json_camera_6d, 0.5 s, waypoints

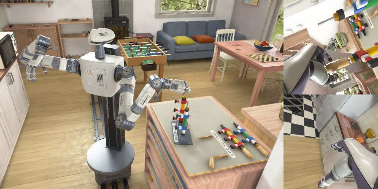R -654 -118 1353, -2 87 49, -33 46 -82, 96, tips 15 -12 123, 21 106 124, 4 106 125, -13 107 122, -28 104 102. L 273 -35 1326, 61 -5 79, -76 -32 57, 24, tips 15 -19 124, 15 -74 125, 7 -43 74, -10 -41 62, -22 -39 56. Base. Camera 932, 2 -87 -49
{"right": {"position": [-0.654, -0.118, 1.353], "rotation": [0.943, 0.178, -0.280, -0.331, 0.460, -0.824], "gripper": 0.096, "thumb": [0.015, -0.012, 0.123], "index": [0.021, 0.106, 0.124], "middle": [0.004, 0.106, 0.125], "ring": [-0.013, 0.107, 0.122], "little": [-0.028, 0.104, 0.102]}, "left": {"position": [0.273, -0.035, 1.326], "rotation": [-0.227, 0.946, 0.232, -0.759, -0.321, 0.566], "gripper": 0.024, "thumb": [0.015, -0.019, 0.124], "index": [0.015, -0.074, 0.125], "middle": [0.007, -0.043, 0.074], "ring": [-0.010, -0.041, 0.062], "little": [-0.022, -0.039, 0.056]}, "base": [0.000, 0.000, 0.000]}

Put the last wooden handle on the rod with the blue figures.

{"right": {"position": [-0.654, -0.118, 1.353], "rotation": [0.943, 0.178, -0.280, -0.331, 0.460, -0.824], "gripper": 0.096, "thumb": [0.015, -0.012, 0.123], "index": [0.021, 0.106, 0.124], "middle": [0.004, 0.106, 0.125], "ring": [-0.013, 0.107, 0.122], "little": [-0.028, 0.104, 0.102]}, "left": {"position": [0.265, -0.033, 1.317], "rotation": [-0.229, 0.948, 0.223, -0.765, -0.317, 0.561], "gripper": 0.024, "thumb": [0.015, -0.019, 0.124], "index": [0.015, -0.074, 0.125], "middle": [0.007, -0.044, 0.074], "ring": [-0.010, -0.040, 0.066], "little": [-0.021, -0.039, 0.059]}, "base": [0.000, 0.000, 0.000]}
